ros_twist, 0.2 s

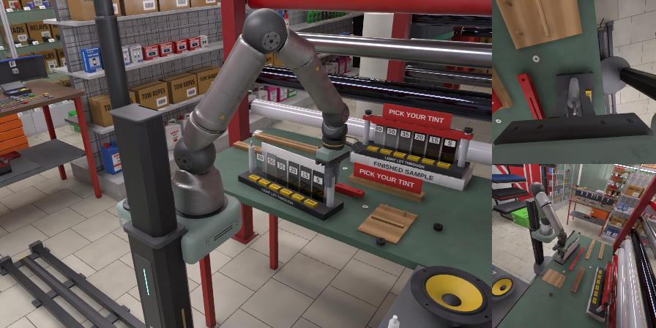R 367 -251 110, 0 0 -100, -99 12 0, 21. Base. Camera -654 -767 715, 69 58 -43, 63 -78 -4

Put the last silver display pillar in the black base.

twist: {linear: {x: 0.000, y: 0.000, z: 0.000}, angular: {x: 0.00, y: 0.00, z: 0.00}}
gripper: {position: 0.036}
cmd_vel: {linear: {x: 0.000, y: 0.000}, angular: {z: 0.00}}
